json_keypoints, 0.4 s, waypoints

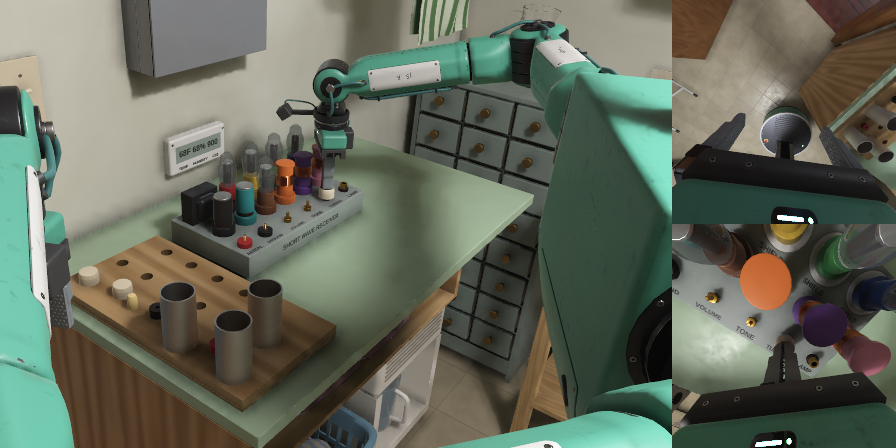R 464 -655 991, 0 0 -100, 30 -96 0, 3. L 622 135 1165, 0 0 -100, 0 -100 0, 110. Base. Camera 310 555 1572, 9 -87 -49, -99 -14 6
{"right": {"points": [464.1, -655.1, 1111.2, 460.5, -643.7, 991.3, 467.3, -665.8, 991.2]}, "left": {"points": [622.6, 134.8, 1285.2, 622.4, 70.0, 1165.1, 622.4, 200.0, 1165.3]}, "base": [0.0, 0.0, 0.000]}

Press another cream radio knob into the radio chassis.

{"right": {"points": [465.5, -652.6, 1177.0, 462.2, -639.9, 1057.0, 469.9, -665.3, 1057.1]}, "left": {"points": [622.5, 135.2, 1284.7, 622.4, 70.3, 1164.7, 622.4, 200.3, 1164.8]}, "base": [-0.4, -0.3, 0.000]}
